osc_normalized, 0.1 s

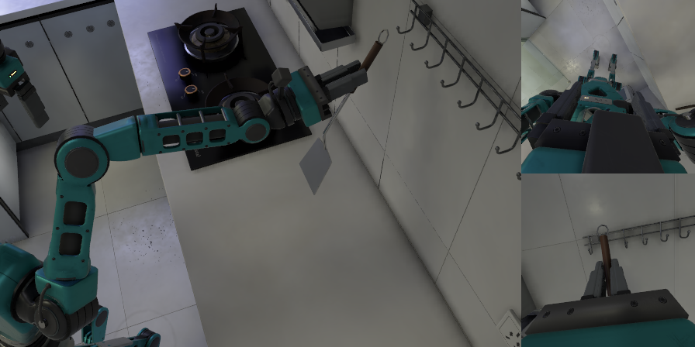R 582 -578 552, 69 -69 21, -71 -71 0, 14. L 283 -24 522, 0 0 -100, 0 -100 0, 94. Camera -115 -789 1196, 52 33 -79, 45 -89 -7

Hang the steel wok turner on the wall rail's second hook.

[0.056, -0.054, -0.051, 0.000, 0.000, 0.000, 1.00, 0.000, 0.000, 0.000, 0.000, 0.000, 0.000, -1.00]
